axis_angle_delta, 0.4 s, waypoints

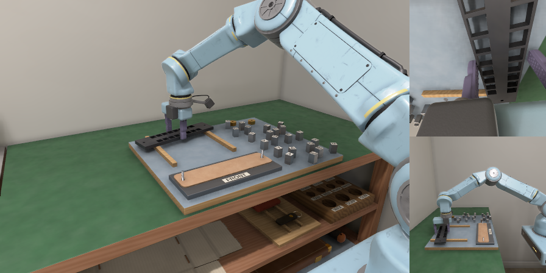R 701 48 45, 0 0 -100, 98 18 0, 66. Camera -37 391 363, 81 -46 -37, -50 -87 0

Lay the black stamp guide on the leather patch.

position: 0.0 0.0 0.0; gripper: 5.2
